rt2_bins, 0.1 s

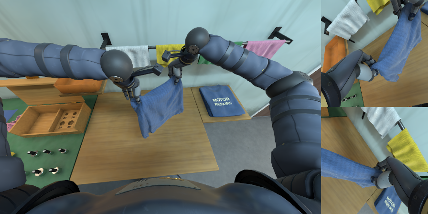R 532 -96 1192, -18 -8 -98, 90 40 -20, 5, tips 15 41 122, 21 61 125, 4 62 124, -13 58 122, -27 58 109. L 424 80 1192, -20 -3 -98, -97 -11 20, 3, tips 18 -42 122, 21 -61 126, 4 -59 125, -13 -55 121, -28 -56 109. Base. Head -3 54. Camera 123 -4 1558, 58 -3 -81, -5 -100 0

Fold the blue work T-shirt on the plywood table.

0 123 127 128 129 126 119 255 128 128 128 128 128 128 128 128 128 128 128 128 128 128 128 131 132 128 128 125 118 255 128 128 128 128 128 128 128 128 128 128 128 128 128 128 128 128 128 128 128 128
